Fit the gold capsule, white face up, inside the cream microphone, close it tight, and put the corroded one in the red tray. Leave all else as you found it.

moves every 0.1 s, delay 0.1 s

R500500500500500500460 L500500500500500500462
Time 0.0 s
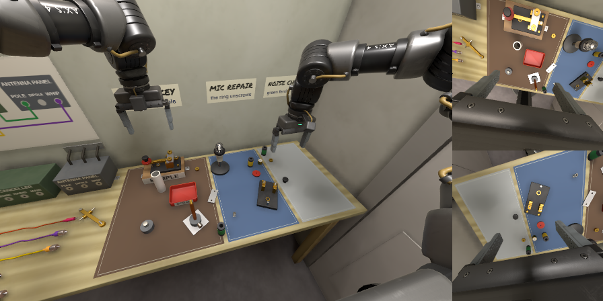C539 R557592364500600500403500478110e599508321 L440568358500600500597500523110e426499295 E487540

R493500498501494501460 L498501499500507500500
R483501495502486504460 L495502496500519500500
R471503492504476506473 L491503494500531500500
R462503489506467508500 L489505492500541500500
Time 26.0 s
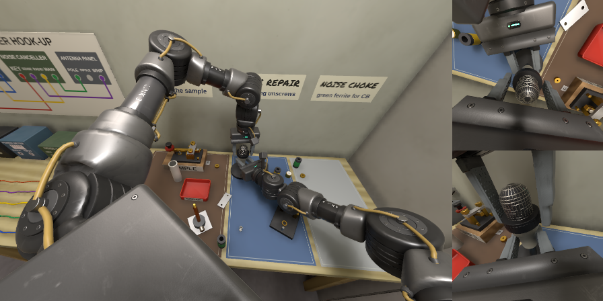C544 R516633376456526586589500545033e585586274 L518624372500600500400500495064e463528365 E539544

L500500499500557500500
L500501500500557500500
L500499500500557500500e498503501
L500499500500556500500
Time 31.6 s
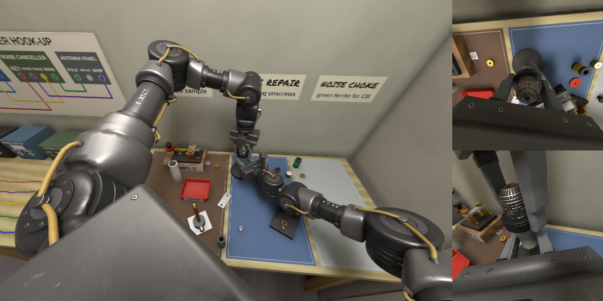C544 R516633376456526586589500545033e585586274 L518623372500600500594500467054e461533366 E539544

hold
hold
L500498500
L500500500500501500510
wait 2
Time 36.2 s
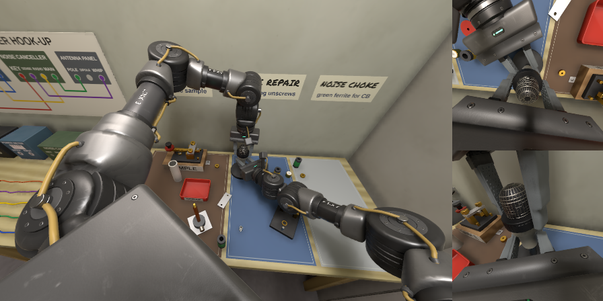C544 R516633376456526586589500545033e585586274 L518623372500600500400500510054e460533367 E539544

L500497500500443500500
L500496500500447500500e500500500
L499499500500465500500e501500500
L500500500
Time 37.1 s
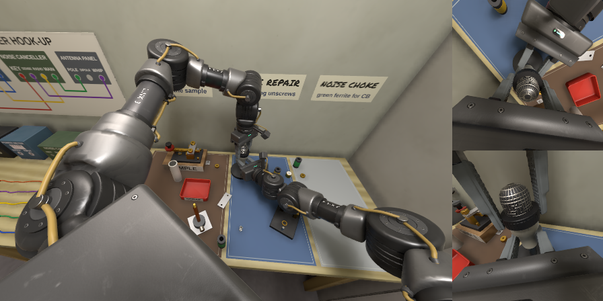C544 R516633376456526586589500545033e585586274 L518623372501600500425500434054e461532366 E539544

hold
L500499500500500500500
hold
L500496500500503500500
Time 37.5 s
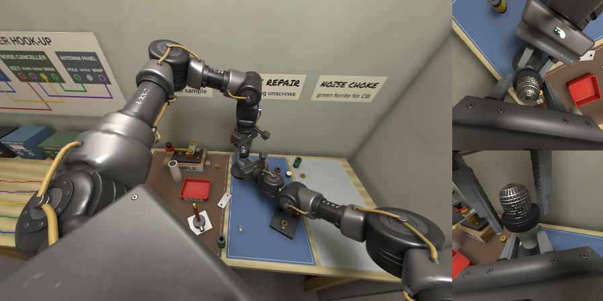C544 R516633376456526586589500545033e585586274 L518623372500600500425500434062e461533366 E539544

L500493499500507500500
L501489499500511500500
L500488499500512500500
L500489500500511500500
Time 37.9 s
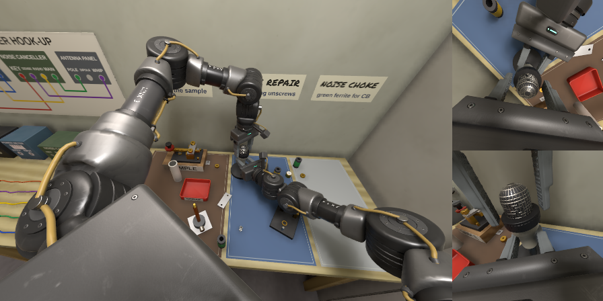C544 R516633376456526586589500545033e585586274 L518620372500600500418500443062e461531366 E539544

L500493500500508500500
L500496500500504500500
L500498500
hold
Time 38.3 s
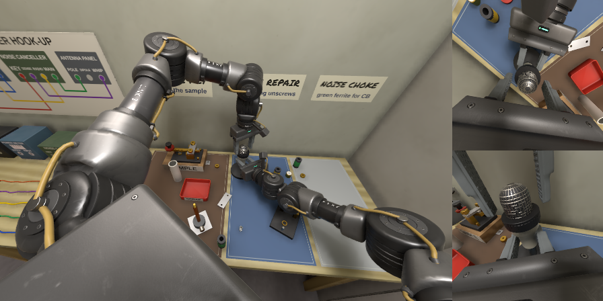C544 R516633376456526586589500545033e585586274 L518617372500600500413500451062e460529365 E539544

hold
L500499499500500500460
L500499499500500500460
L500500500500500500460
L500500500500500500460
L500500500500500500460
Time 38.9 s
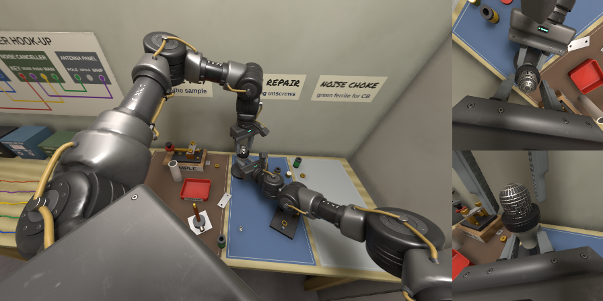C544 R516633376456526586589500545033e585586274 L518617372500600500413500451045e460528365 E539544

L500500500500500500490
L500498500500500500490
L500494499500500500490
L500488499
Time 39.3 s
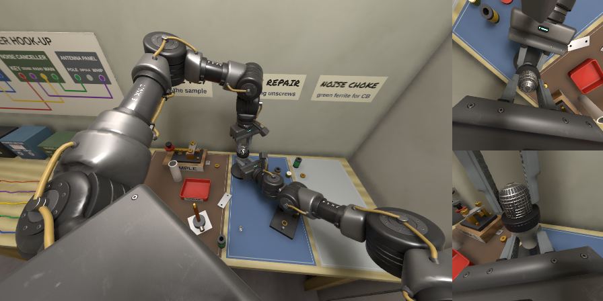C544 R516633376456526586589500545033e585586274 L518617372500600500413500451036e460528365 E539544

L500484500e500484495
L501480500e501478493
L501477500e501477492
L500481499
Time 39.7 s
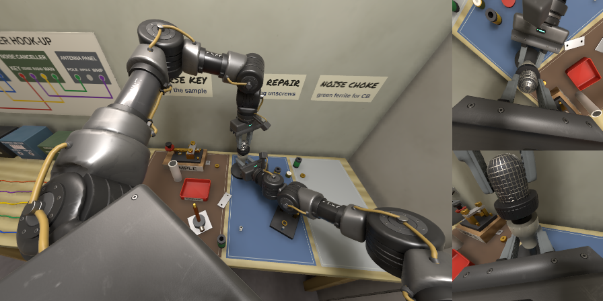C544 R516633376456526586589500545033e585586274 L518611372500600500413500451036e460523364 E539544

L500490499
hold
hold
L500500500
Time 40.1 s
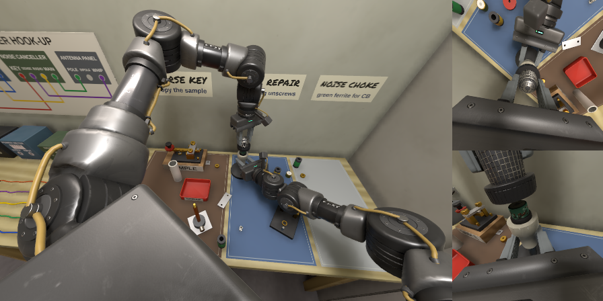C544 R516633376456526586589500545033e585586274 L518606372500600500413500451036e460519362 E539544

L502499500
L510498503500497500500
L522499506500493500500
L535505510500489500500
L542513512501486500500
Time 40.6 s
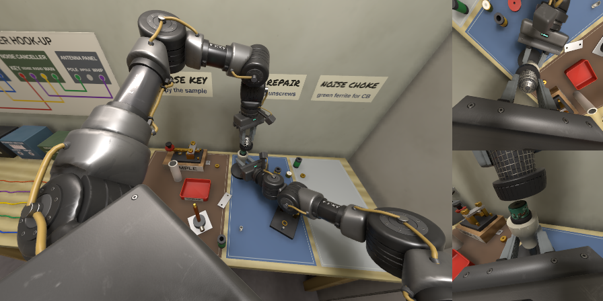C544 R516633376456526586589500545033e585586274 L521606373500600500414500448036e464519362 E539544

L542523512501483500500
L537532511501483500500
L529540509500484500500
L524545507500484499500
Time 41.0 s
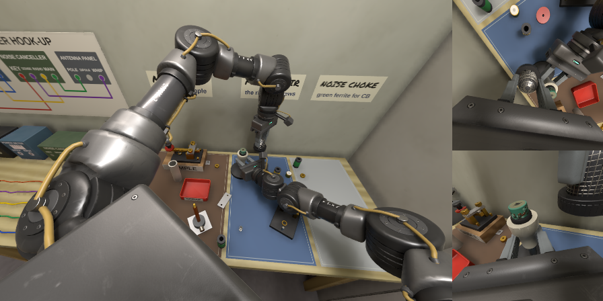C544 R516633376456526586589500545033e585586274 L536612378500600500427500432036e482527360 E539544

L520547506501485499500
L518548505501486500500
L512542503501490500500
L507535502501494500500e512522497
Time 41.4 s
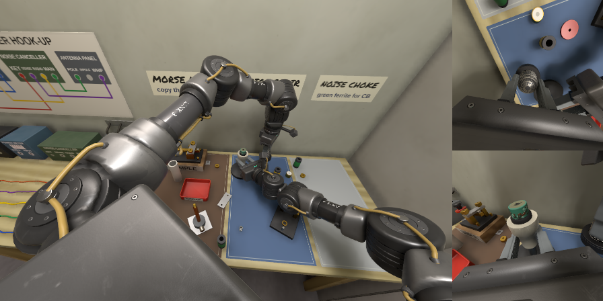C544 R516633376456526586589500545033e585586274 L547633381500600500446500416036e494542358 E539544

L502525501
L500517500
L500514499
L501512500
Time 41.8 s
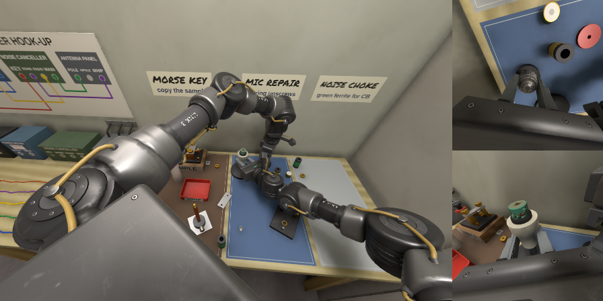C544 R516633376456526586589500545033e585586274 L549645381500600500450500413036e498550357 E539544

L500508500
hold
hold
L500501500500500500516
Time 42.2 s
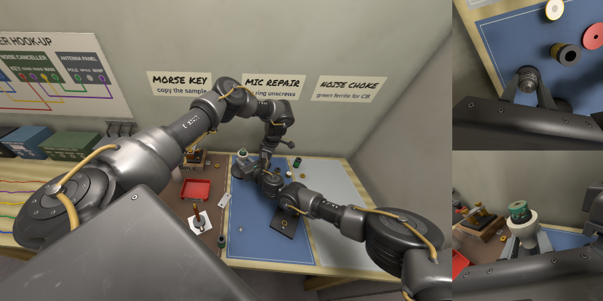C544 R516633376456526586589500545033e585586274 L549648381500600500450500413036e499553357 E539544

hold
hold
hold
L500492500
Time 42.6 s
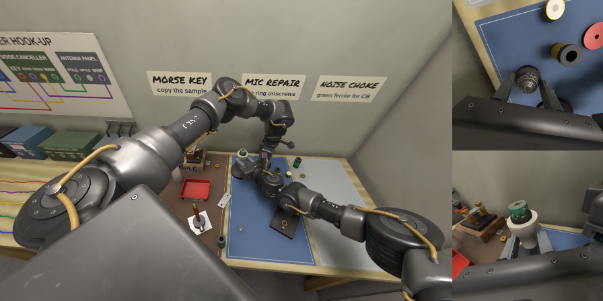C544 R516633376456526586589500545033e585586274 L549649381500600500450500413052e499553357 E539544

L500478500
L497463499500500500490
L491452497
L482449494
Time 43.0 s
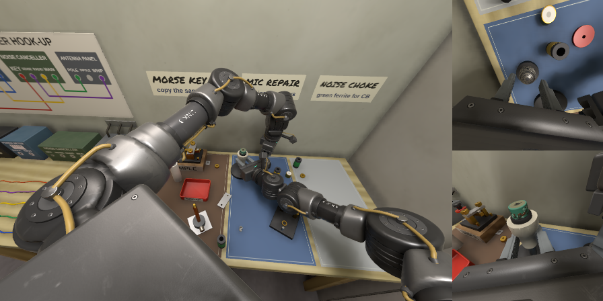C544 R516633376456526586589500545033e585586274 L548638381500600501450500413043e497547358 E539544

L472451492499501500500
L465456490e457465509
L461458489499501500500e456462505
L458463487500502500500e454465503
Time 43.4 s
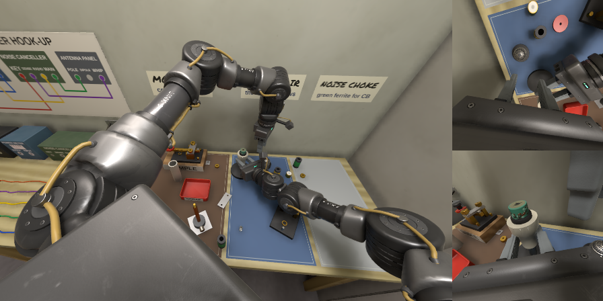C544 R516633376456526586589500545033e585586274 L537618378500600500449501414042e483532362 E539544

L454473486e452474503
L459490488499501501500
L471508492
L486515495
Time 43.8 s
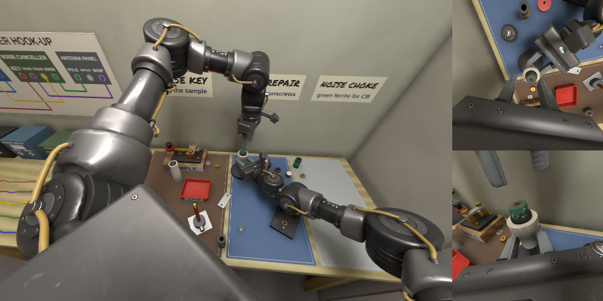C544 R516633376456526586589500545033e585586274 L522610374501600501448501415042e464522363 E539544

L495510498
hold
hold
hold
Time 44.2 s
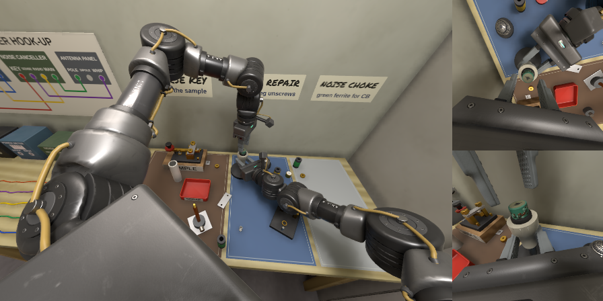C544 R516633376456526586589500545033e585586274 L518614372500600500447500415042e460524364 E539544

hold
L500506499500500500492
L500512499
L500514499
L500511500
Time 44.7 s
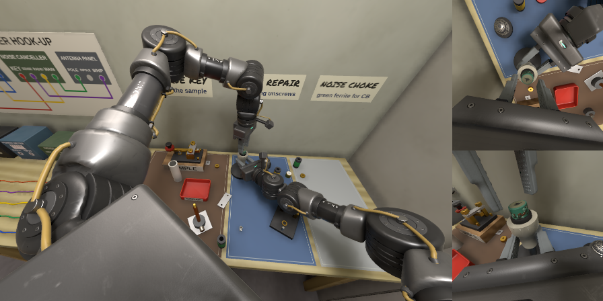C544 R516633376456526586589500545033e585586274 L518616372500600500447500415034e461526365 E539544

L500507499
L500504499
hold
hold
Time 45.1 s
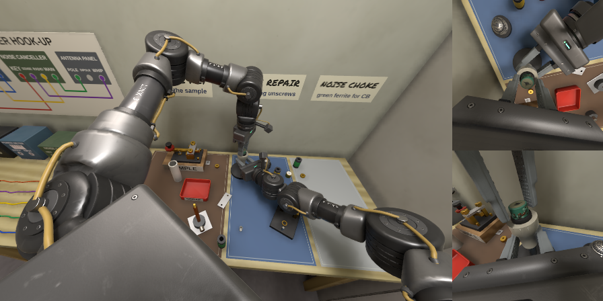C544 R516633376456526586589500545033e585586274 L518620372500600500448500415034e461528365 E539544

L500499500500500500466
hold
hold
L500500500
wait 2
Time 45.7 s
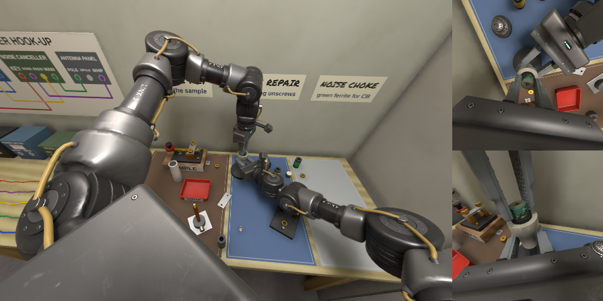C544 R516633376456526586589500545033e585586274 L518620372500600500448500415024e461528365 E539544

hold
L500498499
L500495499
L500492499
L500490499
L500489499
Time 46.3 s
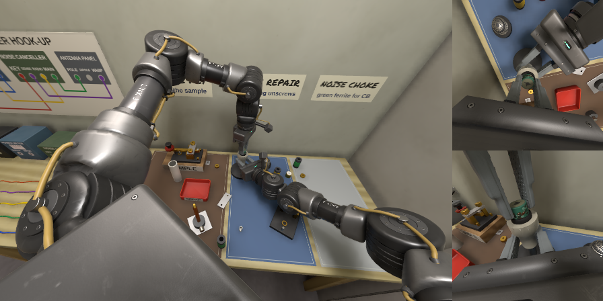C544 R516633375456526586589500545033e585586274 L518619372500600500448500415024e461528365 E539544

L500489499
L500489500
L500488501
L500490500
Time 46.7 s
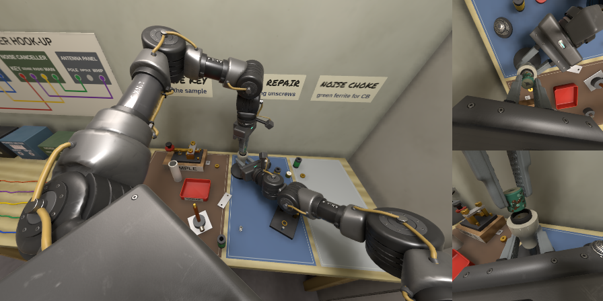C544 R516633376456526586589500545033e585586274 L518615372500600500448500415024e460525365 E539544

hold
hold
hold
L490504494
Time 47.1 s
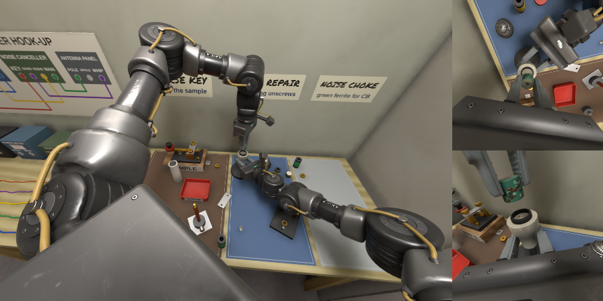C544 R516633376456526586589500545033e585586274 L518612372500600500447500415024e460524364 E539544

L478509487e479503502
L465515480e467507503
L458520476e461511503
L455523474e460514502
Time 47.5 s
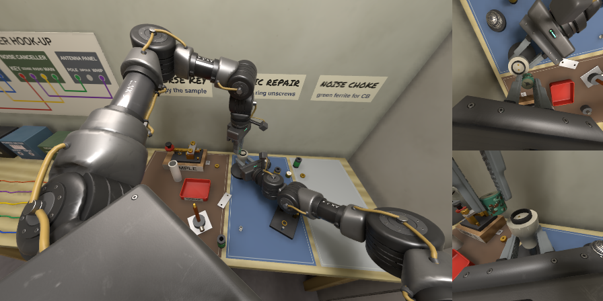C544 R516633376456526586589500545033e585586274 L510615368500600500447500415024e452525365 E539544

L455523474e461515500
L456523474e462516499
L455524473e463517497
L455524473
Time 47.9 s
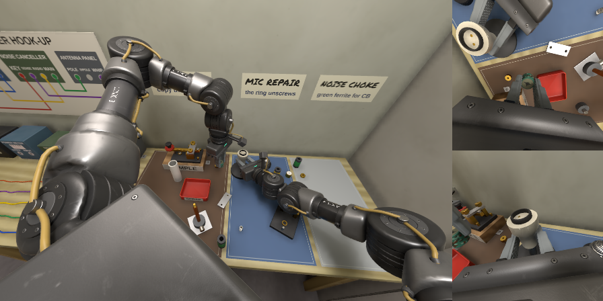C544 R516633376456526586589500545033e585586274 L493624358500600500447500415024e436531365 E539544

L456525474
L463530479
L472535484
L485532491
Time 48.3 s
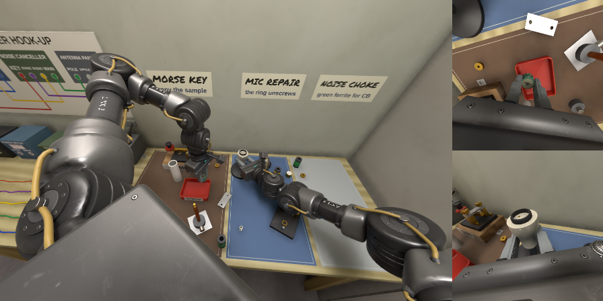C544 R516633376456526586589500545033e585586274 L474636347500600500447500415024e422540363 E539544

L494525496e497522501
L499518499
L500515500
L500509500
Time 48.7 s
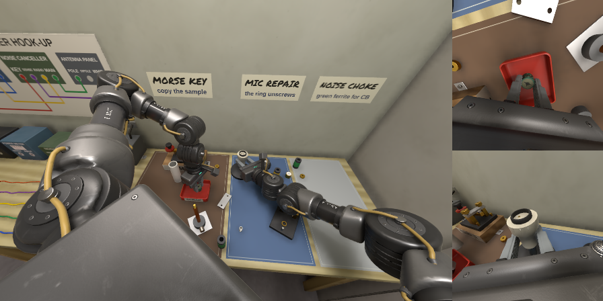C544 R516634376456526586589500546033e584587274 L469649344500600500448499415024e419551363 E539544

hold
L501501500
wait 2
L500501500500500500516
hold
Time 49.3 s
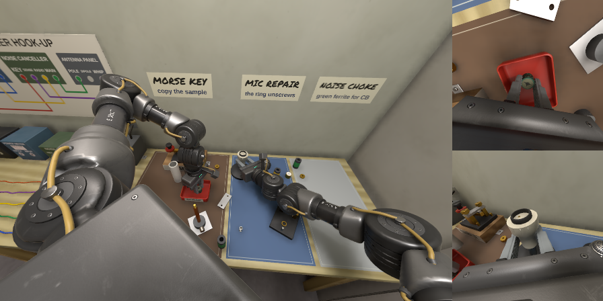C544 R516634376456526586589500545033e584587274 L469651345500600500447500415024e420552364 E539544

hold
hold
hold
hold
L501492500
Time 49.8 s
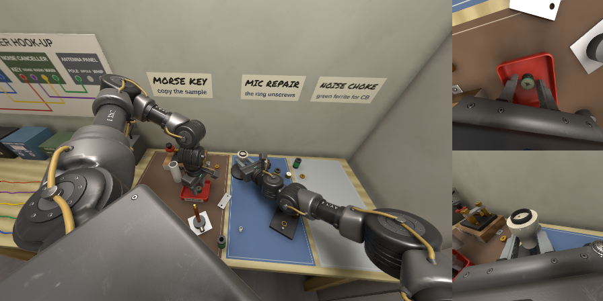C544 R516634376456526586589500545033e585587274 L469651344500600500447500415040e420552364 E539544

L501479500
L508466501500500499506
L518458503
L529455506
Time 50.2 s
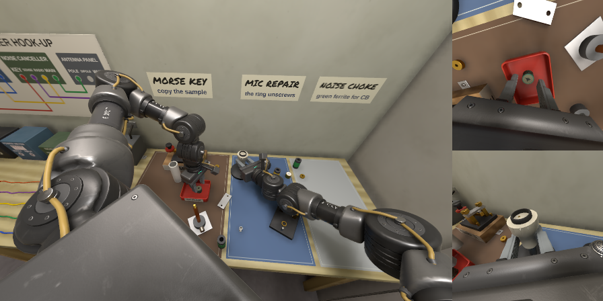C544 R516634376456526586589500545033e585587274 L471643345500600500447500415041e419548363 E539544

L536455507e533464505
L538456507500500501500e536461503
L538456507e535457499
L536457507e531459495
